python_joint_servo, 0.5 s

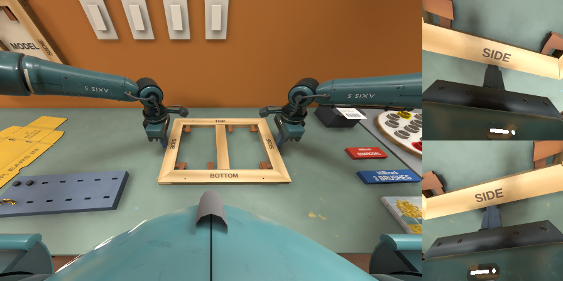R joints 110 48 -124 103 -81 70 -40, 459 -252 819, 0 -2 -100, 100 0 0, 0. L joints 111 35 -125 102 -77 67 -30, 459 172 819, -1 3 -100, -100 -2 1, 0. Torso joints 288. Base. Head 0 47. Camera 109 0 1215, 68 0 -73, 0 -100 0
right.servo_j([1.928, 0.835, -2.164, 1.796, -1.412, 1.228, -0.703])
right.gripper.move(0.000)
left.servo_j([1.936, 0.603, -2.174, 1.772, -1.340, 1.172, -0.519])
left.gripper.move(0.000)
torso.move(0.288)
base.move(0.000, 0.000, 0.000)
head.move(0.000, 0.822)

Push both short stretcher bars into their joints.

right.servo_j([1.923, 0.830, -2.156, 1.800, -1.399, 1.213, -0.704])
left.servo_j([1.932, 0.599, -2.164, 1.773, -1.332, 1.157, -0.520])
